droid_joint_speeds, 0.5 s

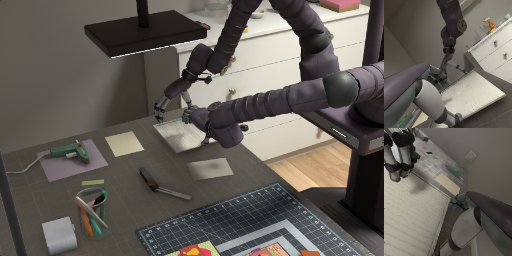R joints -31 44 -54 127 -38 -28 37, 577 -330 33, 4 -1 -100, 100 -4 4, 114, tips 13 -23 138, 21 110 141, 4 109 141, -13 110 136, -28 111 118. L joints 18 68 45 85 27 34 -111, 579 -152 60, 1 -63 -78, -1 78 -63, 73, tips 15 3 139, 21 -85 141, 4 -86 140, -13 -86 136, -27 -89 121. Torso joints 459. Camera 1260 1219 923, -38 -79 -49, -89 45 -4

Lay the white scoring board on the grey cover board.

[-0.34, 0.19, 0.01, -0.01, 0.30, 0.09, 0.10, 0.00, -0.002, 0.000, 0.000, 0.000, 0.000, 0.000, 0.000, 0.000, 0.000, 0.000, 0.000, 0.000, 0.000, 0.000, 0.000, 0.21, -0.11, -0.03, 0.00, -0.05, 0.25, -0.01, 0.49, 0.000, 0.000, 0.000, 0.000, 0.000, 0.000, 0.000, 0.000, 0.000, 0.000, 0.000, 0.000, 0.000, 0.000, 0.000, 0.001]
